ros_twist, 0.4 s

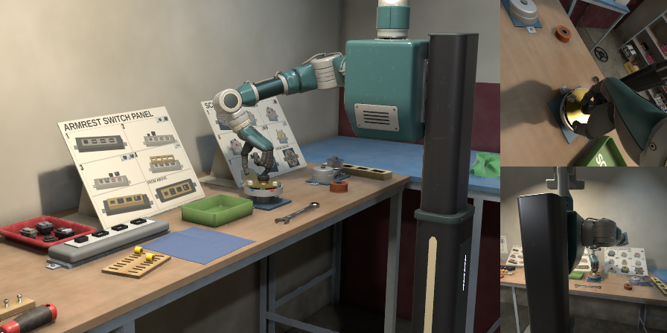R 500 -102 89, 10 4 -99, -85 -52 -10, 22, tips 15 19 124, 17 68 124, 7 44 74, -10 40 66, -21 39 59. Base. Camera -607 1491 515, 57 -80 -21, -81 -58 0

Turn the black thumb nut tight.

twist: {linear: {x: -0.047, y: 0.011, z: -0.002}, angular: {x: -0.16, y: 0.23, z: 0.18}}
gripper: {position: 0.027}
thumb: {thumb_x: 0.000, thumb_y: 0.000, thumb_z: 0.000}
index: {index_x: -0.003, index_y: 0.005, index_z: 0.000}
middle: {middle_x: 0.000, middle_y: 0.000, middle_z: 0.000}
ring: {ring_x: 0.000, ring_y: 0.000, ring_z: 0.000}
little: {little_x: 0.000, little_y: 0.000, little_z: 0.000}
cmd_vel: {linear: {x: -0.001, y: 0.000}, angular: {z: 0.002}}
